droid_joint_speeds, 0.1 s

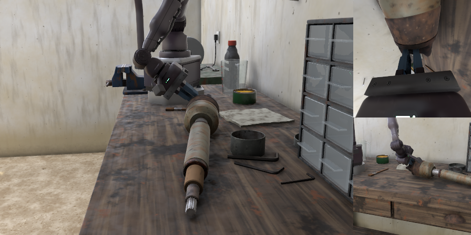R joints 53 62 -32 95 83 82 -59, 229 -360 975, 72 33 -61, -60 -16 -78, 9. Camera 626 -1290 1169, -42 87 -25, 90 43 -2

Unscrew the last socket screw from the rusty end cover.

[-0.81, -0.25, -0.53, 0.11, -0.55, -0.83, 0.68, 1.00]
